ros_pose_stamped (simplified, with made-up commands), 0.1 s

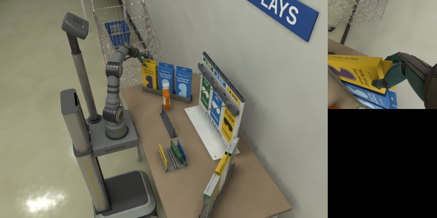R 377 388 248, 43 -38 -82, 66 75 0, 38, tips 13 13 105, 20 64 106, 5 64 105. Base. Camera 12 -1238 1344, 21 70 -68, 95 -30 -3
pose: {position: {x: 0.3773, y: 0.3883, z: 0.2481}, orientation: {x: 0.340, y: 0.892, z: -0.106, w: 0.281}}
gripper: {position: 0.0385}
thumb: {thumb_x: 0.0126, thumb_y: 0.0132, thumb_z: 0.1049}
index: {index_x: 0.0196, index_y: 0.0645, index_z: 0.1056}
middle: {middle_x: 0.0051, middle_y: 0.0642, middle_z: 0.1053}
base: {forward: 0.0000, left: 0.0000, turn_left: 0.000}

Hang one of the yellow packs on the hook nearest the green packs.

pose: {position: {x: 0.3779, y: 0.3886, z: 0.2468}, orientation: {x: 0.340, y: 0.892, z: -0.105, w: 0.280}}
gripper: {position: 0.0305}
thumb: {thumb_x: 0.0126, thumb_y: 0.0166, thumb_z: 0.1049}
index: {index_x: 0.0196, index_y: 0.0585, index_z: 0.1056}
middle: {middle_x: 0.0051, middle_y: 0.0592, middle_z: 0.1053}
base: {forward: 0.0000, left: -0.0002, turn_left: 0.000}
